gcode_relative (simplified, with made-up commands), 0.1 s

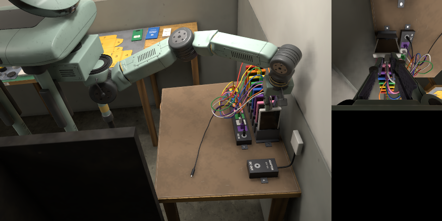R 868 -13 955, -4 32 -95, -99 -12 0, 19. Base. Camera 720 -829 1665, -22 72 -66, 97 17 -15

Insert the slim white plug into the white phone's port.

G91 G1 X0.2 Y0.0 Z0.6 A0.0 B0.0 C0.0 S26.8
